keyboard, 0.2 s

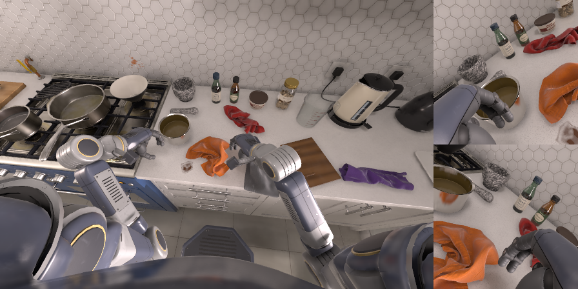R 71 530 297, -19 98 10, -21 -14 97, 39, tips 14 20 124, 23 74 126, 7 74 125, -10 40 66, -21 39 59. L -220 510 305, 21 97 7, -31 14 -94, 39, tips 15 -20 124, 24 -74 125, 7 -74 125, -10 -40 66, -21 -39 59. Base. Head 6 57. Camera 1095, 0 84 54, 100 0 0

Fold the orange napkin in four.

R> a3 w1 L> a3 f1 B 0 39 0.0
